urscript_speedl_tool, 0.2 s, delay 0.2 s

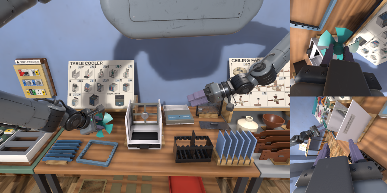R 201 348 648, -89 43 15, 44 71 55, 56. L -222 439 614, 23 65 72, -29 -66 69, 30. Base. Camera 608, -1 44 90, 100 3 0

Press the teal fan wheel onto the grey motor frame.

speedl(in_tool([0.039, -0.056, 0.131, -0.47, -0.27, -0.25]), a=5) # right
rq_move(226) # right
speedl(in_tool([-0.158, -0.105, -0.047, -0.65, -0.19, -0.28]), a=5) # left
rq_move(200) # left
set_base([0.000, 0.000, 0.00])
